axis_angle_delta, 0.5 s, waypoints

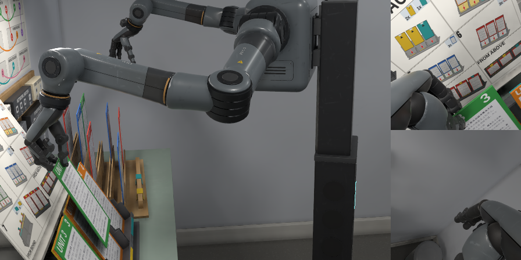R 723 -394 357, 0 0 -100, 91 -42 0, 96, tips 17 -13 122, 29 106 123, 6 107 125, -18 107 121. L 457 557 287, -34 -13 -93, -88 -31 36, 0, tips 17 -40 123, 24 -53 125, 6 -53 124, -14 -42 56. Base. Camera -176 1572 689, 29 -92 -28, -96 -29 -4

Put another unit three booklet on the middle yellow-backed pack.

right position: 0.0 0.0 0.0
left position: -1.2 -0.9 -2.4; rotation: 0.14 -0.99 0.00 4.3; thumb: 0.6 -3.4 -1.7; index: -0.2 1.9 -0.9; middle: 0.0 1.5 -0.9; ring: 0.0 0.0 0.0
base: 0.0 0.0 0.0
